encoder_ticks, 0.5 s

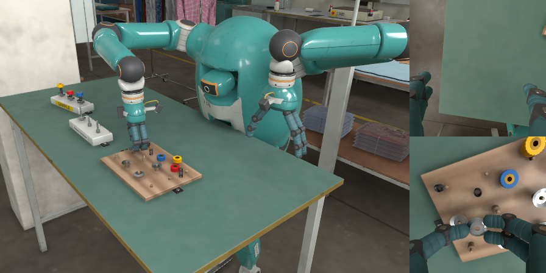R joints 111 38 -83 88 96 -82 6, 502 -6 44, 0 1 -100, 38 92 1, 17, tips 0 -19 129, 12 15 130, -12 15 130. L joints 86 111 -56 128 -70 87 -48, 352 361 139, 0 0 -100, 0 -100 0, 126, tips 0 75 145, 12 -74 147, -12 -74 147. Torso joints 427. Camera 1068 763 531, -67 -60 -43, -67 74 2
3316,2478,1107,3045,3144,1114,2113,17,0,-19,129,12,15,130,-12,15,130,3030,3306,1414,3509,1250,3035,1506,126,0,75,145,12,-74,147,-12,-74,147,427

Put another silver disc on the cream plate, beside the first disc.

3298,2584,1118,3127,3146,1109,1843,13,0,-17,128,12,13,130,-12,13,130,3028,3305,1412,3509,1248,3034,1507,126,0,75,145,12,-74,147,-12,-74,147,428
